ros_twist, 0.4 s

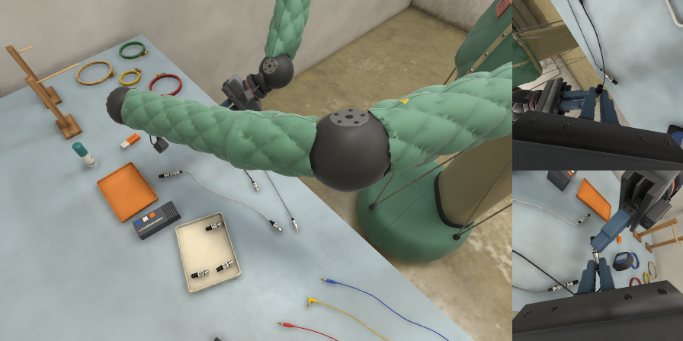R 847 274 905, 74 35 -57, 65 -16 75, 9. L 870 310 907, -62 -42 -66, 77 -17 -61, 10. Camera 604 818 1527, 13 -53 -84, -98 -19 -3

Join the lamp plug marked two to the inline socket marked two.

right_twist: {linear: {x: 0.003, y: 0.015, z: 0.001}, angular: {x: 0.01, y: -0.04, z: 0.00}}
right_gripper: {position: 0.000}
left_twist: {linear: {x: 0.000, y: 0.000, z: 0.000}, angular: {x: 0.00, y: 0.00, z: 0.00}}
left_gripper: {position: 0.000}
